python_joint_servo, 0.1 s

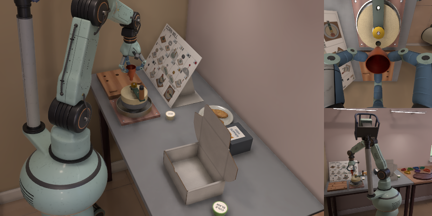R joints -26 14 103 -4 57 -103, 412 200 209, 1 0 -100, -65 76 0, 43, tips 0 -31 133, 26 14 133, -24 14 133. Torso joints 292. Base. Camera -474 -962 1082, 55 58 -60, 74 -67 3
arm.servo_j([-0.457, 0.244, 1.796, -0.065, 0.990, -1.794])
arm.gripper.move(0.043)
arm.move_thumb(0.000, -0.031, 0.133)
arm.move_index(0.026, 0.014, 0.133)
arm.move_middle(-0.024, 0.014, 0.133)
torso.move(0.292)
base.move(0.000, 0.000, 0.000)

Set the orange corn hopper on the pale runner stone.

arm.servo_j([-0.460, 0.258, 1.803, -0.070, 0.973, -1.788])
arm.gripper.move(0.029)
arm.move_thumb(0.000, -0.028, 0.131)
arm.move_index(0.021, 0.012, 0.131)
arm.move_middle(-0.020, 0.012, 0.131)
